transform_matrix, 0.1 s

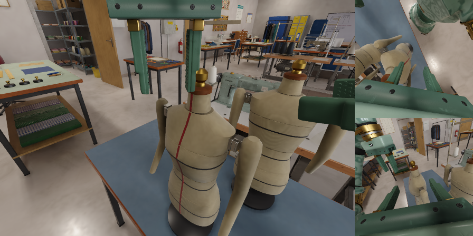R 388 -23 516, 45 86 -26, 89 -46 1, 78. L 366 155 510, 1 0 -100, -59 81 0, 50. Base. Head 29 30. Camera 189 43 575, 76 42 -50, 48 -88 0
right matrix: 0.113 0.888 0.445 0.388 0.240 -0.459 0.855 -0.023 0.964 0.010 -0.265 0.516; gripper: 0.078
left matrix: -0.811 -0.585 0.011 0.366 -0.585 0.811 0.004 0.155 -0.011 -0.003 -1.000 0.510; gripper: 0.050
base: 0.000 0.000 0.000
head: 0.503 0.525

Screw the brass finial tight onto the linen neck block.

right matrix: 0.114 0.889 0.443 0.385 0.243 -0.457 0.856 -0.029 0.963 0.010 -0.268 0.520
left matrix: -0.800 -0.601 0.005 0.358 -0.601 0.800 -0.001 0.156 -0.004 -0.004 -1.000 0.505
